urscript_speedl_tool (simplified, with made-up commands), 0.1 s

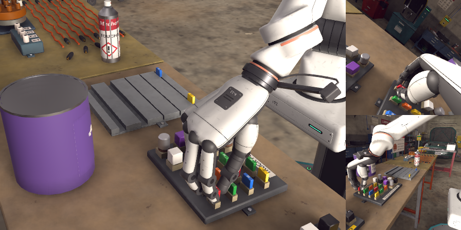R 86 494 570, -5 100 -4, -85 -6 -53, 6, tips 21 53 176, 34 80 178, 9 80 178, -14 60 80, -31 60 72. Base. Camera 532, 1 52 85, 100 -2 0

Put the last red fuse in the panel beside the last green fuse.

speedl(in_tool([0.000, -0.001, -0.021, 0.00, 0.00, 0.00]), a=5)
rq_move(234)
set_thumb([0.000, -0.012, 0.000])
set_index([0.000, 0.024, 0.001])
set_middle([0.000, 0.033, 0.001])
set_ring([0.000, 0.000, 0.000])
set_little([0.000, 0.000, 0.000])
set_base([0.000, 0.000, 0.00])
